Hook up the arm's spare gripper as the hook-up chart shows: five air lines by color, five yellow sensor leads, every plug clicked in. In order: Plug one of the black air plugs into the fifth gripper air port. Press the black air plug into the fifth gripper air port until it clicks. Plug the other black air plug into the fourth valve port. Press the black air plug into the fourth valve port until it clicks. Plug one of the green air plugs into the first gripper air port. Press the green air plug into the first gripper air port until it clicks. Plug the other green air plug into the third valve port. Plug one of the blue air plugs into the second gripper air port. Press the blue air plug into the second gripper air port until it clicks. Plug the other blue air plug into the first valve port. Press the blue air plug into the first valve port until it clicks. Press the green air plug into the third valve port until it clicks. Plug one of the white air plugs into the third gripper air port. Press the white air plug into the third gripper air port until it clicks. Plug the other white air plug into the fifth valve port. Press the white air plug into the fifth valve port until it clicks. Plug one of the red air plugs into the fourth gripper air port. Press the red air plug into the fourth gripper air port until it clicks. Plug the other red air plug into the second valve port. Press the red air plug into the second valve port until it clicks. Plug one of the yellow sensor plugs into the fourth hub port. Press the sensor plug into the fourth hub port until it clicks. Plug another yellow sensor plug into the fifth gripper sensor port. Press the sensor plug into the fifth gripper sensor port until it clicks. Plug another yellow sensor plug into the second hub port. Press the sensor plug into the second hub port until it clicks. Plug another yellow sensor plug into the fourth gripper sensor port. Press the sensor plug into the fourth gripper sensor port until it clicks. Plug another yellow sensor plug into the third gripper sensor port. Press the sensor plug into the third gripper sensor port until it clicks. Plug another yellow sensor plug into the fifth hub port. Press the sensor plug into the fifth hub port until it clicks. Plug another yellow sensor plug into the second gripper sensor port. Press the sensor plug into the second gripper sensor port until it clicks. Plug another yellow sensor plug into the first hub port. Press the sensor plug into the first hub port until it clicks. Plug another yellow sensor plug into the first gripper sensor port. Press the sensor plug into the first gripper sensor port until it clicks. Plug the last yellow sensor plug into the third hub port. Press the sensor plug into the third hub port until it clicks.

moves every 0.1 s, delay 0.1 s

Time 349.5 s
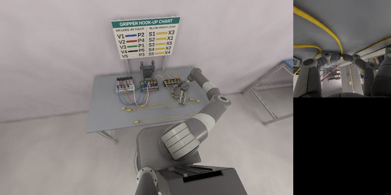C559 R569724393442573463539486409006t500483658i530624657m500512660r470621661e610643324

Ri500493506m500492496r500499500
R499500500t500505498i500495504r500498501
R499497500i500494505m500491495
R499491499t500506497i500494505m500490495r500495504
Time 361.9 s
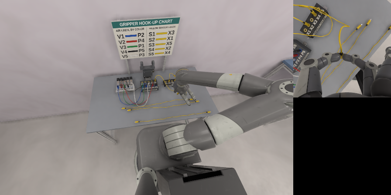C559 R569684375520595523567504426004t500483659i530625657m500511661r470625656e619576297

hold
hold
R496499503501500499500
R490497507503499497500
R482496513505498495500
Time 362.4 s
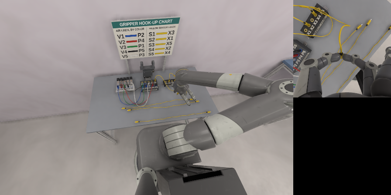C559 R569684375520595524567504426004t500483659i530625657m500511661r470625656e619575298

R476495518506497494500e483494532
R470494522508497492500e476494540
R466494524509497491500e468492546
R464493525510496490500e463491547
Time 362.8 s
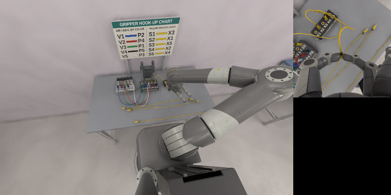C559 R558681383528590534570504429004t500483659i530625657m500511661r470625656e610572312

R464493526510496490500e461492545
R466496526509496491500e459498542
R468498528509497492500e458504540
R469502529508497493500e461509537
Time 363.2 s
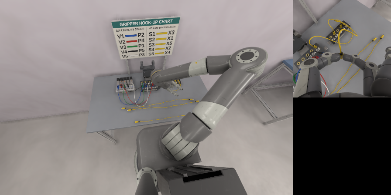C559 R543679395538579548575504434004t500483659i530625657m500511661r470625656e593570332

R471507530507497494500e464514534
R474512531506497494500e467520531
R475515533505498495500e468523528
R475516532504498496500e470525525
